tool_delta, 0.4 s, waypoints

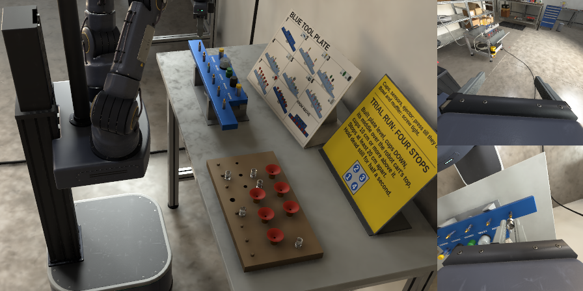R -13 945 1695, 0 100 0, 1 0 100, 17. L -634 805 1795, -75 41 -52, -57 0 82, 110. Base. Camera 1102, 4 66 75, 100 -6 0

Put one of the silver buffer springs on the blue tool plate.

R500502513499500499495 L500500500500500500500 B500500500
